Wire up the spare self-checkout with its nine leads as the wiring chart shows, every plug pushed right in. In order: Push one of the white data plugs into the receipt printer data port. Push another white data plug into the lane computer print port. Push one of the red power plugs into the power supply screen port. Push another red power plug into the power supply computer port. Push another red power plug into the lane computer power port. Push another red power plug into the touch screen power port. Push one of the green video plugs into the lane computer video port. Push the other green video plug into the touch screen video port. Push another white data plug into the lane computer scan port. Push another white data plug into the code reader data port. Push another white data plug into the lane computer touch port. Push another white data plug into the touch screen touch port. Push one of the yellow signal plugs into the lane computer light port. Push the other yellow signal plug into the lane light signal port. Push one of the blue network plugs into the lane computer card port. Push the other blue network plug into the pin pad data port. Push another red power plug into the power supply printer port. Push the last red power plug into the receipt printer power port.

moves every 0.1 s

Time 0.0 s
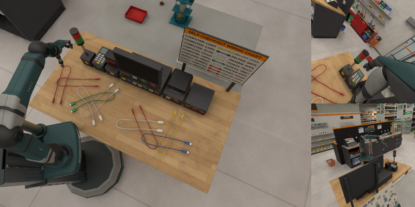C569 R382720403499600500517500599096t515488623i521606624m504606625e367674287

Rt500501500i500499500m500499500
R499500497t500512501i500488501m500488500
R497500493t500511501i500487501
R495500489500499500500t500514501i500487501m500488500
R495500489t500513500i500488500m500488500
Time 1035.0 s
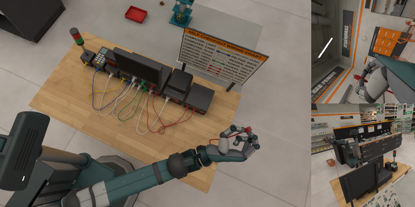C569 R566631282544450575587503451001t519535607i520556608m507545562e438680230

hold
hold
hold
hold
hold
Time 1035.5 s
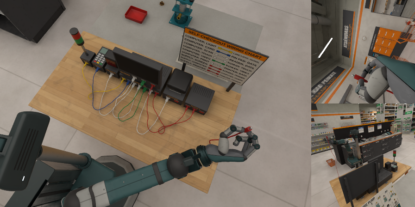C569 R566631282544450575587503451001t519535607i520556608m507545562e438680230

hold
hold
hold
hold
hold
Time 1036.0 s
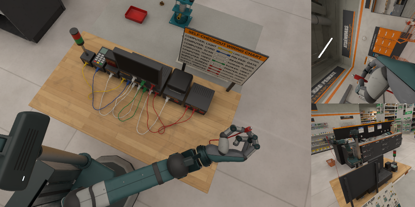C569 R566631282544450575587503451001t519535607i520556608m507545562e438680230

hold
hold
hold
hold
hold
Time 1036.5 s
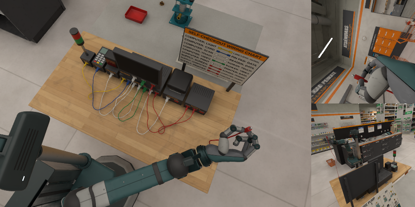C569 R566631282544450575587503451001t519535607i520556608m507545562e438680230

hold
hold
hold
hold
hold
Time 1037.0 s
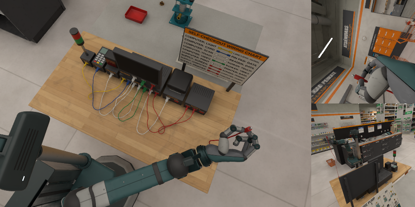C569 R566631282544450575587503451001t519535607i520556608m507545562e438680230

hold
hold
hold
R504503506500499500500
R508506513500498500500
R511509519500498500500
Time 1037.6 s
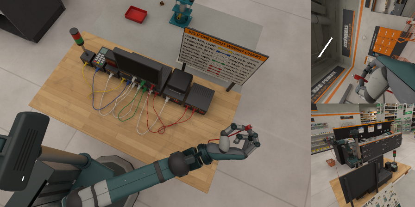C569 R568632285543451576588503452001t519535607i520556608m507545562e440681231

R511509520500497500500
R510509520
R511509521500497500500
R512509521
R511510521501497500500
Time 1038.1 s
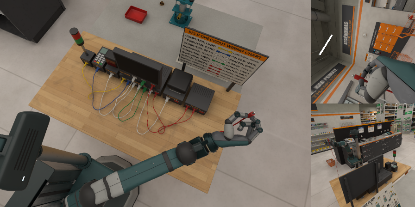C569 R573636295539451577590503456001t519535607i520556608m507545562e448687236

R511510521
R511509521500498500500t501508497i501491494
R512509521500498500500
R511510521501498500500
R511510521501498499500
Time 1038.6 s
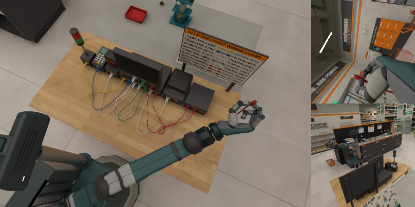C569 R579642307536450579592503460001t519535607i519556608m507545562e458695243

R511509520501498499500
R510509518500498500500
R508507515
R504504508500499500500
hold
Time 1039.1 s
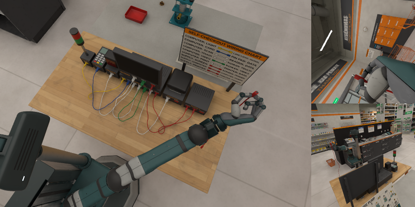C569 R584646315534450580593503463001t519535607i519556608m507545562e466705249

hold
hold
R500499500
hold
hold
